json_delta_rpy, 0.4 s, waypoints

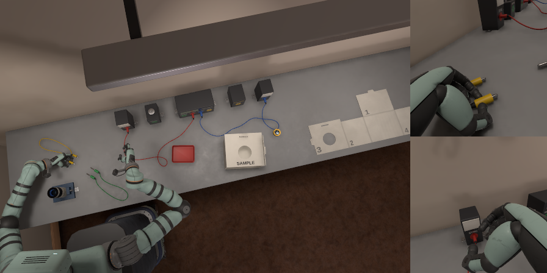R 523 -255 217, 45 64 -62, 82 -58 0, 15, tips 14 20 90, 14 59 91, 5 37 62. L 576 95 -1, -31 -43 -85, -80 60 0, 2, tips 15 -27 90, 15 -46 92, 5 -37 56. Base. Camera 255 -617 1510, 19 -5 -98, -23 -97 0

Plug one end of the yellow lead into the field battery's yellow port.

{"right": {"position": {"x": 0.0, "y": 0.1, "z": 0.2}, "rotation": {"roll": 0.1, "pitch": 0.0, "yaw": 0.1}, "thumb": {"thumb_x": -0.1, "thumb_y": -0.1, "thumb_z": 0.0}, "middle": {"middle_x": 0.0, "middle_y": 0.1, "middle_z": -0.3}}, "left": {"position": {"x": -0.2, "y": 0.0, "z": 7.5}, "rotation": {"roll": 0.0, "pitch": 0.1, "yaw": 0.3}, "grip": 0.00, "thumb": {"thumb_x": 1.5, "thumb_y": -15.0, "thumb_z": -8.0}, "index": {"index_x": 3.0, "index_y": 13.5, "index_z": -9.5}, "middle": {"middle_x": 0.0, "middle_y": -0.5, "middle_z": -1.8}}}
